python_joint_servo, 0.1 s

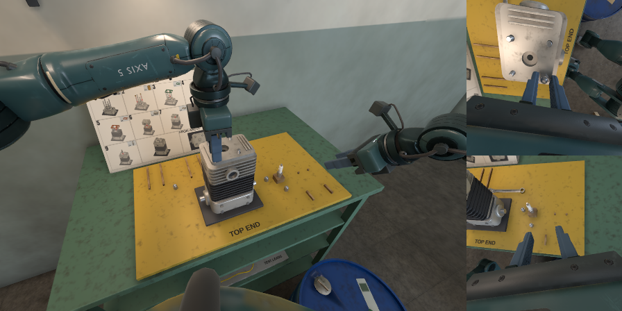R joints 75 89 -81 124 -99 44 7, 450 -315 169, 58 33 -74, 50 -87 0, 40. L joints 98 11 -85 85 -82 97 -6, 449 -12 230, 0 0 -100, -99 -15 0, 20. Torso joints 377. Base. Head -7 41. Camera 113 -10 513, 75 -9 -66, -12 -99 0
right.servo_j([1.317, 1.560, -1.418, 2.167, -1.719, 0.761, 0.128])
right.gripper.move(0.040)
left.servo_j([1.717, 0.194, -1.486, 1.491, -1.433, 1.698, -0.107])
left.gripper.move(0.020)
torso.move(0.377)
base.move(0.000, 0.000, 0.000)
head.move(-0.124, 0.720)

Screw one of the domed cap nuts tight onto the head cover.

left.servo_j([1.729, 0.197, -1.502, 1.492, -1.419, 1.684, 0.353])
